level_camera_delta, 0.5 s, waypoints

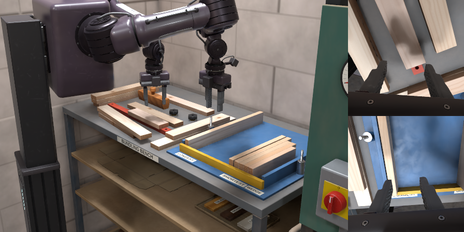R 135 513 1437, 0 100 0, 66 0 -75, 43. L -81 565 1639, 0 100 0, 98 0 21, 59. Base. Camera 685, 0 36 93, 100 1 0

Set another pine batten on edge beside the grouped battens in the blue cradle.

R499500500500500500500 L522499454500566500500 B500500500
